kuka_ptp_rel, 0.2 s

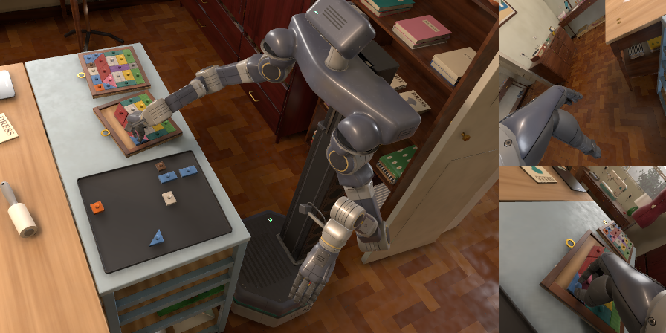R joints 50 52 -76 85 13 -102 94, 520 -358 44, 0 0 -100, 29 -96 0, 3, tips 15 33 125, 16 57 126, 6 45 65, -10 41 58, -21 41 52. L joints 106 38 -61 132 39 -104 16, 310 420 170, 0 0 -100, -87 -50 0, 96, tips 15 12 123, 21 -106 124, 4 -106 125, -13 -107 122, -28 -104 102. Torso joints 616. Base. Camera 848 786 1296, -39 -52 -75, -88 46 14

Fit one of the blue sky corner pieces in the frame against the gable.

R: PTP_REL {A1 0.30, A2 0.23, A3 -1.16, A4 -0.40, A5 0.53, A6 0.78, A7 0.80}
R: GRIP(0.2)
